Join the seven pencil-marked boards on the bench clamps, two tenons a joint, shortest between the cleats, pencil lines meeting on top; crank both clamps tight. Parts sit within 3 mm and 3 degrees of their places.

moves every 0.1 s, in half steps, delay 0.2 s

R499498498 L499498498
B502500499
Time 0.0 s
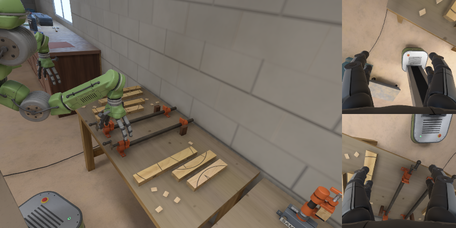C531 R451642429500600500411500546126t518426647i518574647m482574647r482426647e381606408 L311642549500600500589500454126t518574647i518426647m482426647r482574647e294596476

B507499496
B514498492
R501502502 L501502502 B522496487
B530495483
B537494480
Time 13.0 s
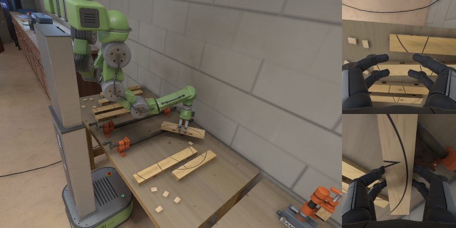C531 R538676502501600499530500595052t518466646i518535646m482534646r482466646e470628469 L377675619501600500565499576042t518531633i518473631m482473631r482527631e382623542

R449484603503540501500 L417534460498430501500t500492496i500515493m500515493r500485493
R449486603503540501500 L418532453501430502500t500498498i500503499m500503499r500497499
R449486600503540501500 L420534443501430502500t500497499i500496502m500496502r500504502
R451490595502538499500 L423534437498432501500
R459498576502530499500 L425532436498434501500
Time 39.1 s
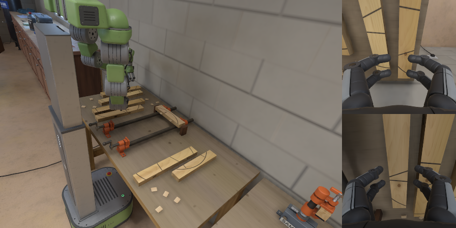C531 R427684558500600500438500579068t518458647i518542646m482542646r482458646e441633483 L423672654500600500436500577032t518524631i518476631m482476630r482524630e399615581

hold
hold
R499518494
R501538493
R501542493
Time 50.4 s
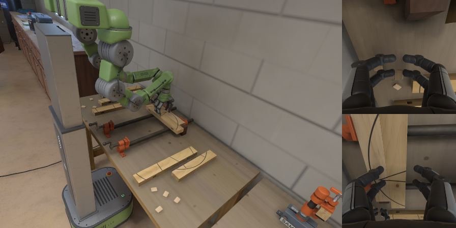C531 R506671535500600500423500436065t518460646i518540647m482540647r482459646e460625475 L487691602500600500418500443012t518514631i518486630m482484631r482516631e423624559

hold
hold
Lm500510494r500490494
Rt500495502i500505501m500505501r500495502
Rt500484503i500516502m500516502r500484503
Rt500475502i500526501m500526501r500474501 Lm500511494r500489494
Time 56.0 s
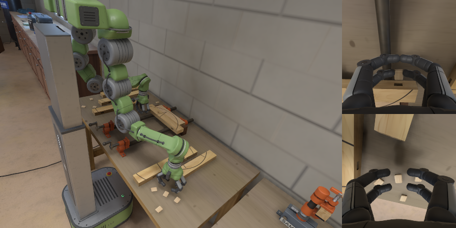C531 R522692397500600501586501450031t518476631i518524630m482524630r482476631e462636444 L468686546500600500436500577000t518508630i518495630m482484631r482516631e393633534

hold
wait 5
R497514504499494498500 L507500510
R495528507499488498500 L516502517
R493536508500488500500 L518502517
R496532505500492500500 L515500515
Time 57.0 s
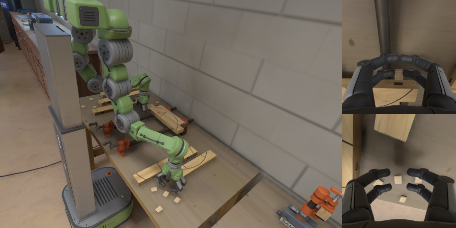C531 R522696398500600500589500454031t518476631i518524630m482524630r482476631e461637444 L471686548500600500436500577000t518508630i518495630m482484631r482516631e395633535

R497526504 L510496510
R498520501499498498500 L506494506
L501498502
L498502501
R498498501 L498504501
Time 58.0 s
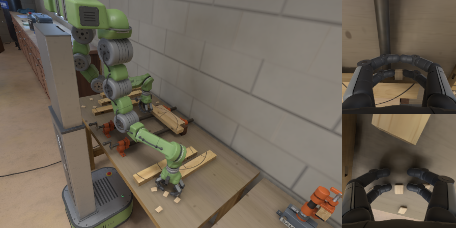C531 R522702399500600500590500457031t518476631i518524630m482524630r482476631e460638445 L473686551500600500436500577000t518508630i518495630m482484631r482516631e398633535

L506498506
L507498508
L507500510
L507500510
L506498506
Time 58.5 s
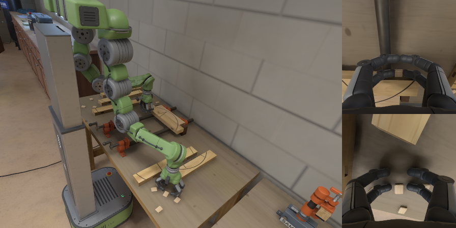C531 R522702398500600500590500457031t518476631i518524630m482524630r482476631e460638445 L475686552500600500436500577000t518508630i518495630m482484631r482516631e400632536

hold
hold
hold
R497498499500498500500t500504500i500497500m500497500r500503500 Li500502499
Rt500506500i500495500m500495500r500505500 L498498501t500503500i500497500m500501499r500499499
R497498499500496500500r500505500 L498496501t500511501i500488501m500496500r500504500
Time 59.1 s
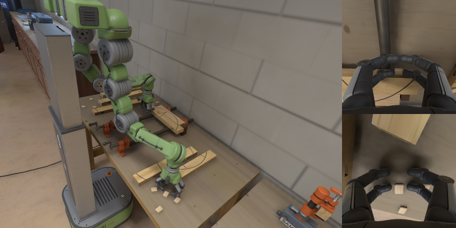C531 R522702398500600500590500457031t518476631i518524630m482524630r482476631e460637445 L476686553500600500436500577000t518508630i518495630m482484631r482516631e401632536

Rt500503500i500495500m500495500r500505500 Lt500515501i500483501m500493500r500508500
R496498502500496500500t500502500i500495500m500495500r500505500 L498496501t500512500i500485500m500492500r500508500
Rt500502500m500495500r500505500 L497494499t500507500i500491500m500493500r500507500
R496498502500496500500t500503500i500497500m500497500r500503500e500502500 L495486498t500502500m500495500r500505500e497490499
R497498499500496500500t500499499i500498499m500498499r500502499e500500500 L491476496r500501500
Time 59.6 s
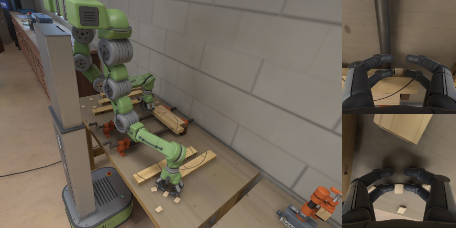C531 R521702398500600500592500460017t518483631i518516630m482516631r482484631e460637445 L476685553500600500436500577030t518523631i518478630m482477630r482524631e401632536

R497500499500496500500t500501498i500496498m500495497r500506497e500498500 L489462492m500500501r500499500
R497498499t500503497i500493496m500491495r500509495 L489452492m500501500
R496492502500498500500t500505497i500492496m500489494r500511494 L490454494m500502500
R496482502 L493462495
R498468501 L494478497
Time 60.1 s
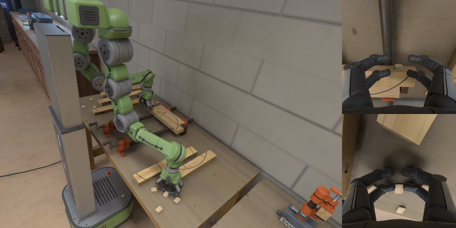C531 R521702398500600500593500462008t518486628i518510628m482516631r482484631e460637445 L474677551500600500436500577032t518524631i518476630m482475631r482525631e400629536

R497458499t500498503i500507504m500498500r500502500
R498454501
R498460501i500507504m500497500
R498476501r500503499
R497490499
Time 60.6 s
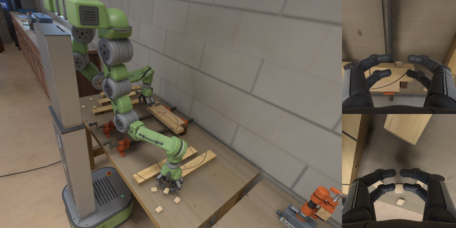C531 R521693399500600500593500463010t518486630i518512629m482516631r482484631e460637445 L474673551500600500436500577032t518524631i518476630m482476631r482524631e400628536

Rm500496498r500504498
hold
hold
Rm500495498r500505498
Lt500506506i500494506m500494506r500505506
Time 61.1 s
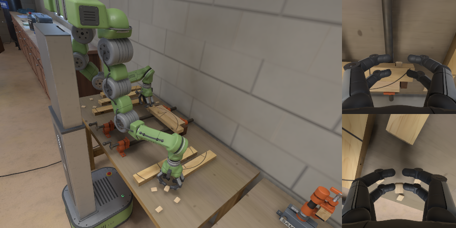C531 R521691398500600500593500463012t518486630i518514631m482516632r482484632e460637445 L474673551500600500436500577032t518524631i518476630m482476631r482524631e400628536

Rm500495497r500505497 Lt500518513i500478515m500479515r500521515
Lt500536516i500461516m500462516r500538516
Rm500494497r500506497 Lt500537510i500458509m500459509r500541509
Rm500494497r500506497 Lt500529502m500472501r500528501
Lt500516498m500487498
Rm500493496r500507496 Lr500504499
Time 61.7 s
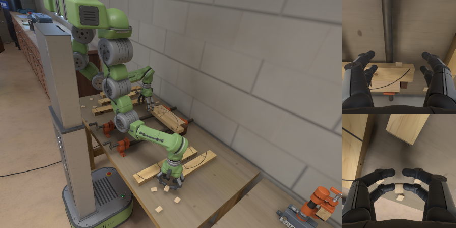C531 R521691398500600500593500463012t518486630i518514631m482516631r482484631e460637445 L474673551500600500436500577126t518570648i518428647m482428647r482572647e400628536

hold
R499498503500498500500t500502500i500497500m500496498r500504498 L496500505t500495500i500502500m500503500r500497500
R503498519500486500500t500504500i500495500m500498499r500502499 L484502517t500488500i500508500m500509500r500491500
R507496539500470500500t500504500i500495500r500501499 L469504535t500487500i500511500m500512500r500488500
R515494565499452498500t500504500i500495500m500499499 L452506558500498500500t500490500i500510500m500511500r500489500
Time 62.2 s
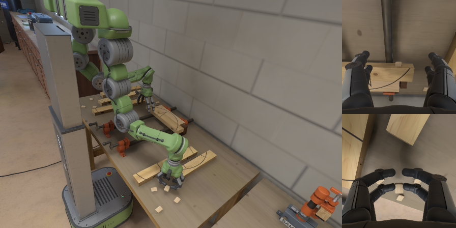C531 R522691401499600500595501469006t518489630i518511631m482516631r482484631e460637445 L472673553500600500436500577117t518565647i518432647m482433647r482567647e399628536

R520492583499438498500t500503500i500495500 L436510575t500494500i500510499m500511500r500489500
R521494593500430500500t500503500i500495500 L427512585500498500500t500496500i500510500m500511500r500489500
R520494596500426500500t500503501 L427512587500498500500t500496500i500510500m500511500r500489500
R514494597502426499500t500503501 L427512587503496501500t500495500i500511500m500511500r500489500
R508494595503426501500t500499499i500498499m500498499 L425514588t500493500i500511500m500505500r500491500
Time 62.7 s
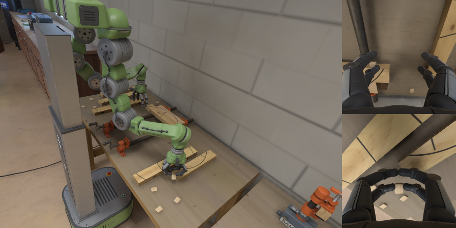C531 R527690421500600499598500520000t518492631i518506631m482516631r482484631e457637451 L457676571501600499434502576093t518556647i518447647m482449647r482551647e390629536

R503494594503426501500t500500498i500496497m500496498r500504498 L425514588t500492500i500504500m500505500r500496500
R501494595502426499500 L425514588501498502500t500491500i500504500m500504500r500497500
R494494594502426499500 L425512588t500502500i500503500m500503500r500497500
R489494594502426499500 L426512590503496501500t500499500i500511499m500509499r500490499
R484494593502426499500 L428512589t500498500i500502500m500501500r500499500
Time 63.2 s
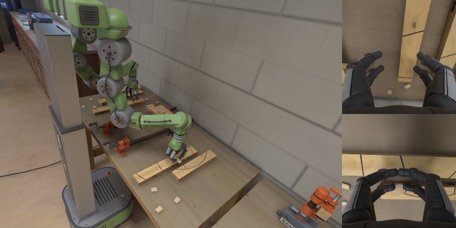C531 R528688446500600499564500577000t518492630i518505630m482516631r482484631e452637455 L439679594500600499433501574074t518546647i518456647m482457647r482543647e388629538

R479494591501426502500 L428512589t500495500i500499500
R476492590501426502500 L428512586501498502500t500499500i500498500m500498500r500503500
R471494590503426501500 L433510582t500498500i500498500m500499500r500502500
R464494590502426499500 L445508566501498502500t500498500m500499500
R459496588502428499500 L458506548503498501500
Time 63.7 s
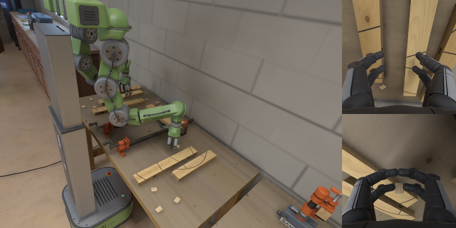C531 R523687470500600499501501600000t518492630i518505630m482516631r482484631e448637456 L420683616500600499431501573069t518544647i518459647m482459647r482541647e389629547

R455494585503428501500 L478502526
R457494580503432501500
R464496565501444502500
R475498547501460502500
R488498525503478501500
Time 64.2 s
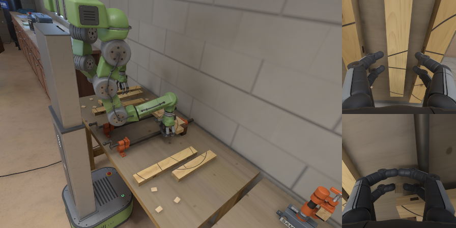C531 R512686491500600499444501583000t518492630i518505630m482516631r482484631e445636456 L415684623500600500431500572068t518542647i518458647m482458647r482542647e389628551

R495498507
hold
hold
hold
hold
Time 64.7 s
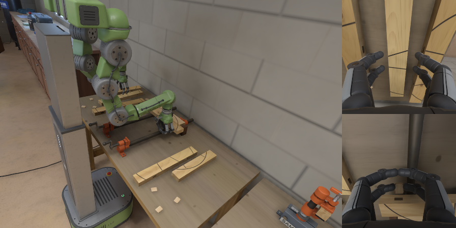C531 R511686495500600500436500577000t518492630i518505630m482516631r482484631e445636456 L415684623500600500431500572068t518542647i518458647m482458647r482542647e389628551

hold
R502500499 L501498497
hold
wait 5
R509500504 L498514496
R520500512 L499528494
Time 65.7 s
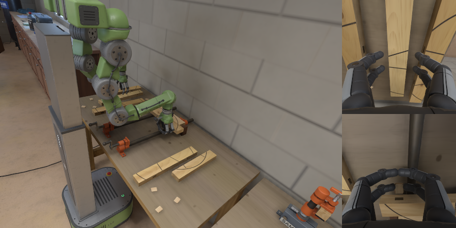C531 R511686495500600500436500577000t518492630i518505630m482516631r482484631e446636456 L415684623500600500431500572068t518542647i518458647m482458647r482542647e389628550

R522500515 L499534494
R518498513 L500530496
R511496508 L500526496500502500500
R505496504 L498522496
L498520496
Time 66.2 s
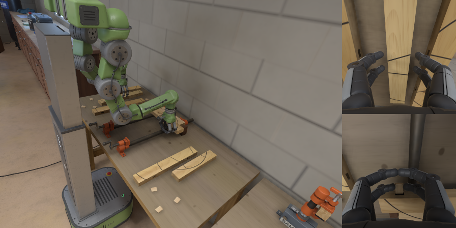C531 R516686498500600500436500577000t518492630i518505630m482516631r482484631e451636459 L415691622500600500431500572068t518542647i518458647m482458647r482542647e389630550

R500500500 L499520498
R502502499
R502504499 L499504498
R500500500
R500498500
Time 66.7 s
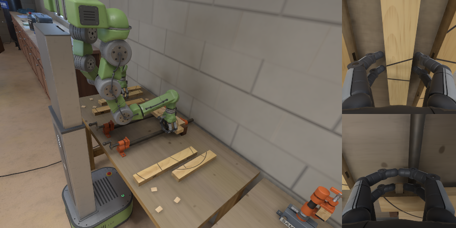C531 R516686499500600500436500577000t518492630i518505630m482516631r482484631e451636459 L415695622500600500431500572068t518542647i518458647m482458647r482542647e389631550

R500496500
R503498501
R506498503
R508500507
R509500509
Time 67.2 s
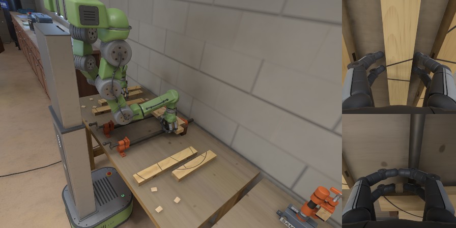C531 R517686499500600500436500577000t518492630i518505630m482516631r482484631e452636460 L415695622500600500431500572068t518542647i518458647m482458647r482542647e389631549

R511498508
R506498503
hold
hold
Rt500500499i500499499m500497499r500503499 Lt500495500i500505500m500505500r500495500
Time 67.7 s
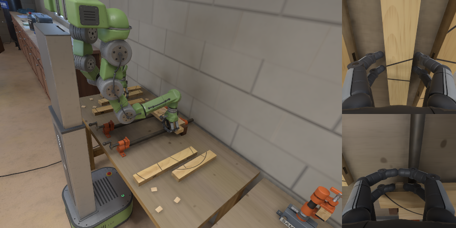C531 R519686501500600500436500577000t518492630i518505630m482516631r482484631e454636461 L415695622500600500431500573068t518542647i518458647m482458647r482542647e389631549

R499498498t500493500i500507500m500501499r500499499 L499500498
R499496498t500487501i500516501m500506500r500494500 L500502500t500495500i500505500m500505500r500495500
Rt500486502i500518501m500508500r500492500 Lt500495500i500505500m500505500r500495500
R499496498t500491501i500513500 L499500498t500496499i500506499m500506499r500494499
R499494498t500496500 L499500498t500485496i500522495m500522495r500478495
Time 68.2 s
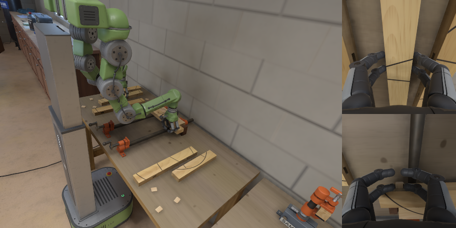C531 R519685501500600500436500577021t518480631i518517631m482520631r482480631e454636461 L415696622500600500431500572057t518536647i518464647m482464647r482536647e389631550

R495486496t500499499 Lt500473492i500538487m500538487r500462487
R492476493 L499496498t500470490i500542484m500541484r500458484
R491462491 L499488498t500475492i500536487m500535487r500464487
R491452491 L499478498t500479495i500530491m500530491r500469491
R493452492 L500464500t500483496i500526493m500525493r500474493
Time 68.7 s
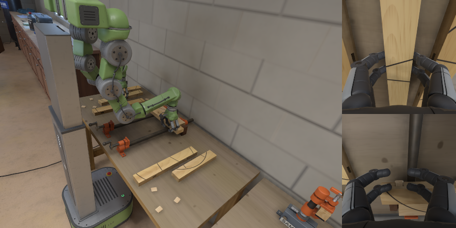C531 R518681500500600500436500577032t518476631i518524631m482524631r482476631e454635461 L415696622500600500431500572052t518534646i518466646m482466646r482534646e389631549

R493462492 L499454498t500485496i500523494m500522494r500477494
R497478495e501484502 L499448498t500486497i500521495m500520495r500479495e502496504
L499454498t500487497i500520495m500519495r500480495
L500472500m500519496
hold
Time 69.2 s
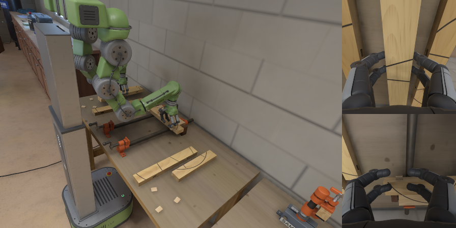C531 R517673499500600500436500577032t518476631i518524631m482524631r482476631e454632461 L415686622500600500431500573053t518534646i518466646m482466646r482534646e389630549

L499496498t500486497m500520495r500479495
Li500521495
hold
hold
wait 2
B496496500
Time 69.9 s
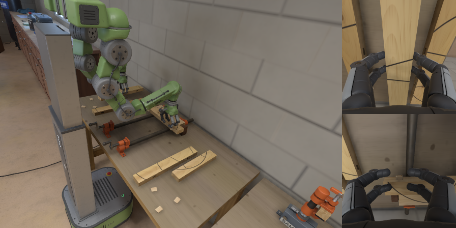C531 R517673499500600500436500577032t518476631i518524631m482524631r482476631e454632461 L415685622500600500431500572053t518534646i518466646m482466646r482534646e389630550

B489488500
B481479500
R498498488 B474471500
B468463499
B462457499
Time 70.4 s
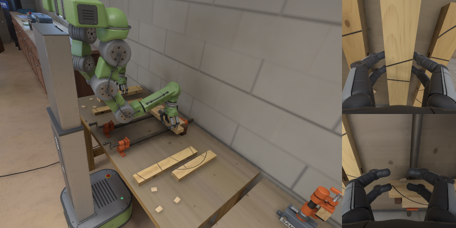C531 R516673487500600500436500577032t518476631i518524631m482524631r482476631e453632450 L415685610500600500431500573053t518534646i518466646m482466646r482534646e389630539

B458453500
B455450500
B454448500
B454449499
B456451499
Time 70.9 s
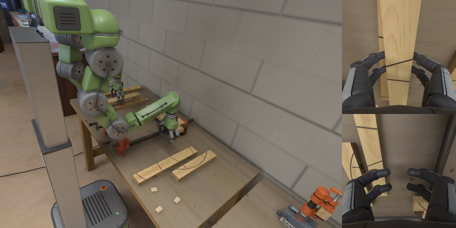C531 R515673452500600500436500577032t518476631i518524631m482524631r482476631e451632417 L413685575500600500431500573053t518534646i518466646m482466646r482534646e387630507

B458453499
B462457500
B468464500
B475472500
B481479500
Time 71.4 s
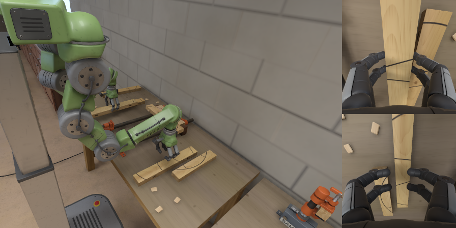C531 R514673424500600501436499577032t518476631i518524631m482524631r482476631e450632386 L412684547500600500431500573053t518534646i518466646m482466646r482534646e386630476

B489488500
hold
hold
hold
hold
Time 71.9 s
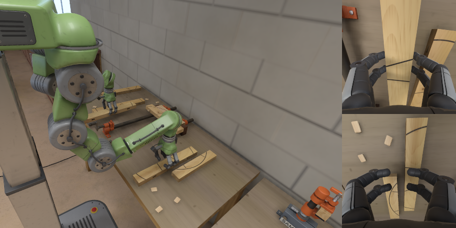C531 R513673416500600500436500577032t518476631i518524631m482524631r482476631e450632379 L412685540500600500431500573053t518534646i518466646m482466646r482534646e386630468

hold
hold
R499502489500486500500 L513476491500492500500
R499508489500470500500 L530458493500484500500
R498512488500452500500 L550436491500474500500
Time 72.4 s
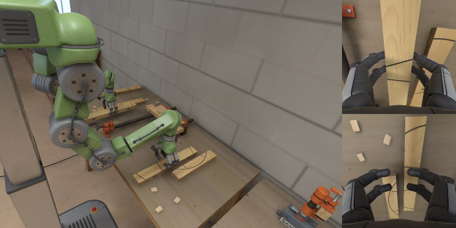C531 R513673416500600500431500573032t518476631i518524631m482524631r482476631e450632378 L414682539500600500429500570053t518534646i518466646m482466646r482534646e386629468

R499516485500438500500 L563424486500468500500
R499516480500430500500 L577422483500460500500
R497518477502428499500 L588434478500454500500
R497518477502426499500 L599464476499448498500
R497518477500426500500 L605492475501444497500
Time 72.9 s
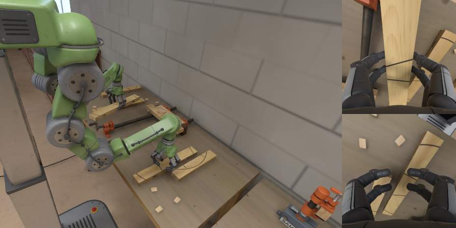C531 R513677412500600500405500530032t518476631i518524631m482524631r482476631e447631376 L430667536499600500412499547053t518534646i518466646m482466646r482534646e392625472

R498516479499426498500 L609510475499442498500
R496518480499426498500 L609514475499442498500
R496518480500426500500 L610516477501442497500
R495518478500426500500 L608516476502442499500
R497518477502426499500 L608514476502442499500
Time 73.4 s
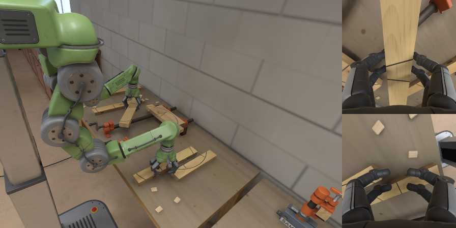C531 R512682407500600500407500464032t518476631i518524631m482524631r482476631e443631375 L458669531499600500400499497053t518534646i518466646m482466646r482534646e406625477

R495518478502426499500 L608512476501442497500
R496518480499426498500 L605512475501444497500
R496516480499426498500 L600510478501446497500
R496518480500426500500 L581508481501456497500
R498518479500426500500 L559504487501468497500
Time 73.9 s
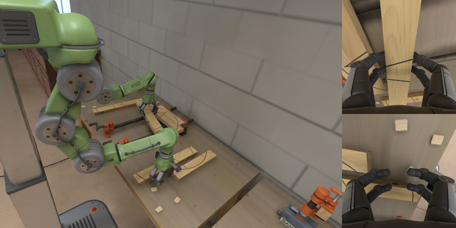C531 R512687402500600500449500414032t518476631i518524631m482524631r482476631e440630373 L486674525499600500414499448053t518534646i518466646m482466646r482534646e424619481

R496516480500428500500 L529502491501484497500
R494514480500432500500
R495512482501444497500 L497496499501500497500
R496508488501460497500 L496494502
R496504493500478500500
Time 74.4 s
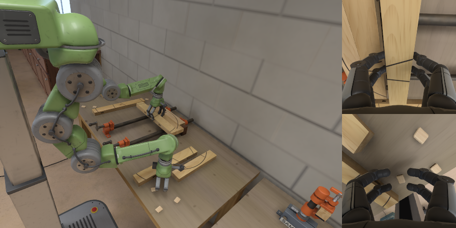C531 R511692397500600500508500400032t518476631i518524631m482524631r482476631e438629373 L495675523499600500423500436053t518534646i518466646m482466646r482534646e429615481

hold
hold
hold
hold
R497498499
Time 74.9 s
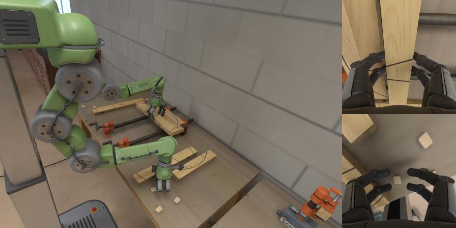C531 R511692397500600500518500402032t518476631i518524631m482524631r482476631e438629372 L495675523500600500423500436053t518534646i518466646m482466646r482534646e429615481

hold
R496498500
R496498502 L496496500
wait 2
L497494499
hold
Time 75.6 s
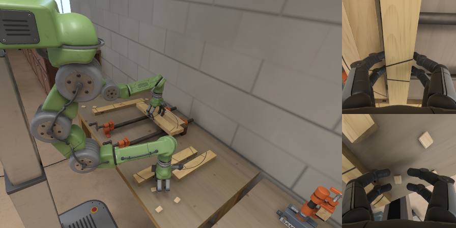C531 R511692397500600500517500402032t518476631i518524631m482524631r482476631e437629372 L494675523500600500423500436053t518534646i518466646m482466646r482534646e429616481

R498506501500498500500 L495502498
R497522504499492498500 L490514494
R497534506499488498500 L487522493
R497536506500490500500 L490524494
R498528505502494499500 L494520497
R498524501 L496518497
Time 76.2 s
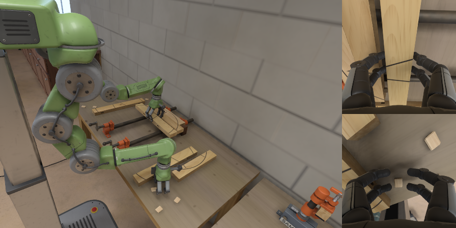C531 R511698398500600500524500403032t518476631i518524631m482524631r482476631e438630373 L492679522500600501423500436053t518534646i518466646m482466646r482534646e427617481

R499516498 L497510499
hold
L497498499
R497498499
hold
Lt500487498r500480495
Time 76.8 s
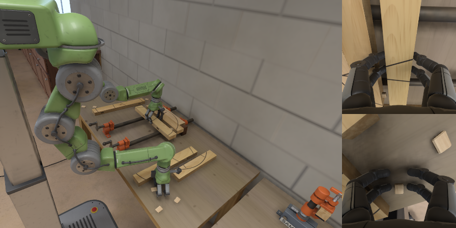C531 R511702398500600501524500403032t518476631i518524631m482524631r482476631e438631373 L492683522500600500423500436053t518534646i518466646m482466646r482534646e427618481

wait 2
Rt500506500i500495500m500495500r500505500 L496500497t500493499i500510498m500510498r500490498
R498498501500502500500 L496500497501500497500t500500499i500501500m500501500r500499500
R498498501500504500500i500495500m500495500r500505500 L496498497503500496500t500501500i500499500m500499500r500501500
Rt500502500i500495500m500495500r500505500 L497498499503500496500t500502500i500499500m500499500r500502500
R499500498500504500500t500502500i500495500m500495500r500505500 L497498499503500496500t500502500i500499500m500499500r500502500
Rt500502500r500504500 L497496499503500496500t500503500i500498500m500498500r500503500
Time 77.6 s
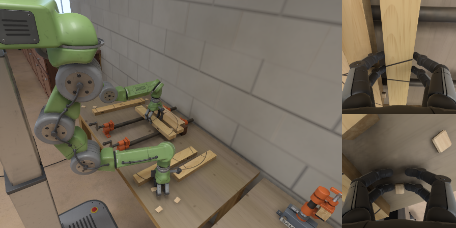C531 R511702399500600500523500403019t518482631i518517631m482518631r482482631e438631373 L492683522502600502423502436057t518536646i518463647m482463646r482536646e426619480

R499498498500504500500t500503500 L497496499504500495500t500504500i500496500m500496500r500504500
Rt500499499i500498499m500497498r500503498 L497496499504500495500
R497500499500504500500t500501499i500496498m500494497r500506497 L496494497507500492500
R497498499t500501498i500495497m500493496r500506496 L496492497509500488500
R497492499r500507496 L495492496514500483500
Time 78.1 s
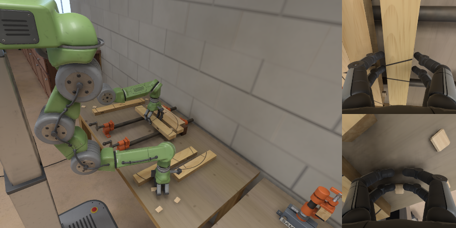C531 R511702398500600500519500402012t518484630i518513629m482516631r482484631e438631373 L492682522507600506423510437065t518540646i518460647m482460646r482540646e423622478

R497482499t500502499i500497498m500492496r500508496 L494490497518500479500
R497468499i500497499m500491495r500509496 L496490497516500480500
R499458498t500502499i500497499m500490495r500510495 L498492501512500484500
R499456498i500497499m500489495 L504496507507500492500
R500460500t500499502i500506504m500498500r500502500 L509498513
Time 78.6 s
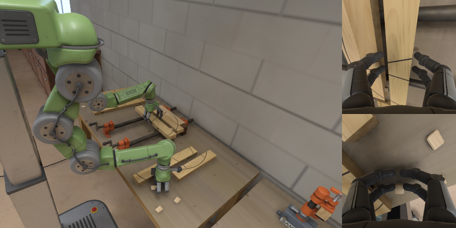C531 R511696398500600500519500402005t518487628i518508627m482516631r482484631e438630372 L492680522521596518426528439065t518540646i518459647m482459646r482540646e413629471

R500476500 L512500514
R498492501m500497499r500503499 L513500516
L512500514
Rr500504499 L512498514
L512498514
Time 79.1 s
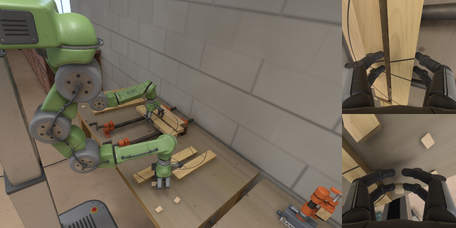C531 R511691398500600500519500402012t518486630i518513631m482516631r482484631e438629372 L495680525522596518426529439067t518542646i518459647m482459646r482542646e416627473

Rm500496498 L511498512i500502500m500502500
Rr500505498 L508498507t500494500i500508500m500508500r500492500
Rm500495498 L502498504t500490499i500514498m500514498r500486498
Rr500505497 L493490495500500500500t500490499
L485480490497500504500t500490499i500507499m500507499r500487499
